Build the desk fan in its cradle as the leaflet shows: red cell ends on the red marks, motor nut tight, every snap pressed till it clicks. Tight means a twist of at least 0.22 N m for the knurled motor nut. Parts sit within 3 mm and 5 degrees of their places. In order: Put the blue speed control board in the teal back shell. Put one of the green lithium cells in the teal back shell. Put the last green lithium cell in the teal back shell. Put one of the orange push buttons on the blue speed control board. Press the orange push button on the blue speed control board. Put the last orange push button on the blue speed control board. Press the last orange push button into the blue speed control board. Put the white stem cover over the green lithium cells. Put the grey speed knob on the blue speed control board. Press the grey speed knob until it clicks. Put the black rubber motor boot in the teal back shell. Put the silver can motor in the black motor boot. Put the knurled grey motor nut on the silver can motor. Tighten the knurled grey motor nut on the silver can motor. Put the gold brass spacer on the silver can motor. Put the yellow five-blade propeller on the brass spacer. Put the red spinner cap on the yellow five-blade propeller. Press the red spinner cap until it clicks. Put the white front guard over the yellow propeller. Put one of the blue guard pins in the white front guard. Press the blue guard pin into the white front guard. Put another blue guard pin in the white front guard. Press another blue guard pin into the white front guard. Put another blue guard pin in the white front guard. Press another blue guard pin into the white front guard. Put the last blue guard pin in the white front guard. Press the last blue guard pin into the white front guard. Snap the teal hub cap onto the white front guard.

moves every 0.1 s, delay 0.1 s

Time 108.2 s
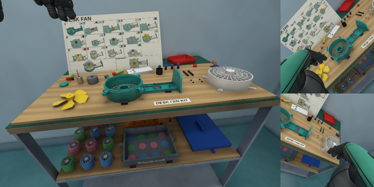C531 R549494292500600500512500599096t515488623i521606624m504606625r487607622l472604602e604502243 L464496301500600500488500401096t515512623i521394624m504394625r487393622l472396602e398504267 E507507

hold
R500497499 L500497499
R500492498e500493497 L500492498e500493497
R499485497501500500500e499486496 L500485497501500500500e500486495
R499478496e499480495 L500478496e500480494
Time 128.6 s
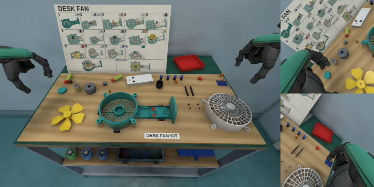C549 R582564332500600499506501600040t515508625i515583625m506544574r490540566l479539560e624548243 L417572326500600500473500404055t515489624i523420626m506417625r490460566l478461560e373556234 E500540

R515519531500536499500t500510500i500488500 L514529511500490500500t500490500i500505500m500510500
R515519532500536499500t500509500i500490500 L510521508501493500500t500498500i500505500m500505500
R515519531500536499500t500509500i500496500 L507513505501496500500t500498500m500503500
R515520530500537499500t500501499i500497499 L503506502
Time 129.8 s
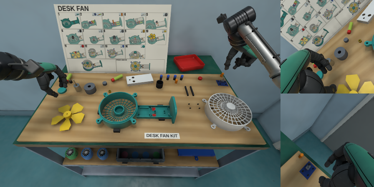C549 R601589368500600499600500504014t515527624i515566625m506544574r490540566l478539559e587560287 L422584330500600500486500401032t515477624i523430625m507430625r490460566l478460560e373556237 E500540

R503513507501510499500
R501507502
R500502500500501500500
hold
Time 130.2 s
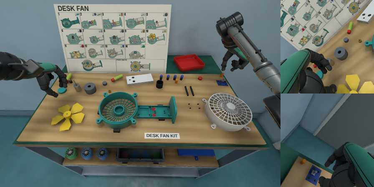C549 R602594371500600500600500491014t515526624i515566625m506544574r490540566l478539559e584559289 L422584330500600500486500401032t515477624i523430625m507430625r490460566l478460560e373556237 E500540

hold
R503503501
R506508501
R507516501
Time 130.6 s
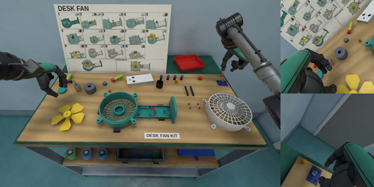C549 R603595372500600500600500491014t515526624i515566625m506544574r490540566l478539559e583559290 L422584330500600500486500401032t515477624i523430625m507430625r490460566l478460560e373556237 E500540

R505522500
R503524500
R501523500
R500523500
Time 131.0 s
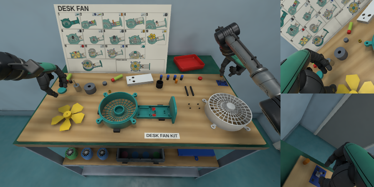C549 R605604372500600499600500491014t515526624i515566625m506544574r490540566l478539559e582562289 L422584330500600500486500401032t515477624i523430625m507430625r490460566l478460560e373556237 E500540

R500522500t500503500i500497500
R499515500t500506500i500495500
R499509499i501495500
R500503500t500505500i501495500
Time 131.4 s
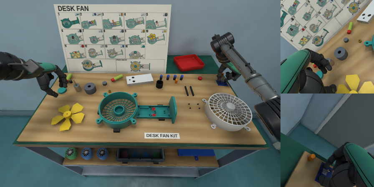C549 R605611372500600499600500491007t515531624i515562626m506544574r490540566l478539559e581564288 L422584330500600500486500401032t515477624i523430625m507430625r490460566l478460560e373556237 E500540

Rt500504500i501495500
Rt500504500i500495500
Rt500501500i500498500
Rt501505498i501494498m500500499r500500499
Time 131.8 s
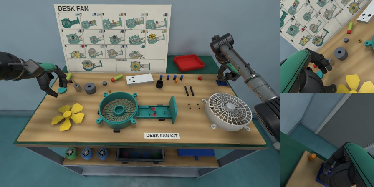C549 R605611372500600500600500491003t515534625i516559626m506544574r490540566l478539559e581564289 L422584330500600500486500401032t515477624i523430625m507430625r490460566l478460560e373556237 E500540

Rt501511496i502489496m500500497r500500497l501501498
Rt501515495i502486495
R498495499500499500500i502487495m500500497r500500497l501501497
R495488497500498500500i502486495m500500497r500500497e509499496
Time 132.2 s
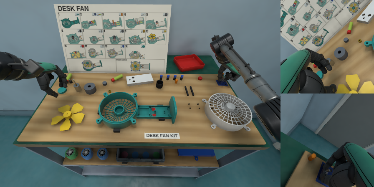C549 R605611372500600500600500491001t515535624i516558625m506544571r490540563l479540557e581564288 L422584330500600500486500401032t515477624i523430625m507430625r490460566l478460560e373556237 E500540

R486481493500493501500m500500497l500500498e515503490
R472477486500487501500m500500497r500500497l500500498e520510483
R459477480500481500500
R452479476500477500500m500500497r500501497l500501498
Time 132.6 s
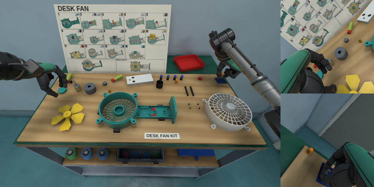C549 R594603367500600500600500508001t515535624i516557625m507544568r490540560l479540554e588567283 L422584330500600500486500401032t515477624i523430625m507430625r490460566l478460560e373556237 E500540

R449482475500475500500
R448484475499475501500m500500497r500501498l500501498
R448485475499476500500
R447486475499475501500t502514495m500501498r500501498l500501498e505503493
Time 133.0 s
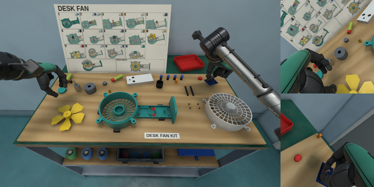C549 R574596357500600500591499541001t515535624i516557625m507544565r490541557l478541552e593571277 L422584330500600500486500401032t515477624i523430625m507430625r490460566l478460560e373556237 E500540

R447487474499475501500
R447487474499475501500
R446488475500475500500
R446488475500475500500
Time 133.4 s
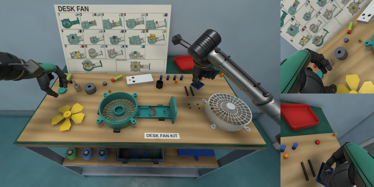C549 R552591347500600500572500569002t515535624i516558625m507545564r490542556l478542551e593573276 L422584330500600500486500401032t515477624i523430625m507430625r490460566l478460560e373556237 E500540

R447489475500474501500
R447490475499474501500e490501507
R446493475499475501500e488501508
R446496475500475500500
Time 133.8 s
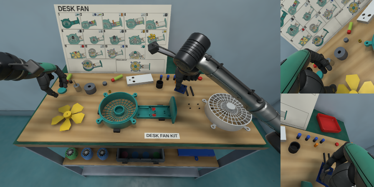C549 R531587337500600500543500590002t515535624i516558625m507545564r490542556l478542551e588574278 L422584330500600500486500401032t515477624i523430625m507430625r490460566l478460560e373556237 E500540

R447502475500475500500
R448509475500475501500
R454519478500478501500
R464530483500483501500
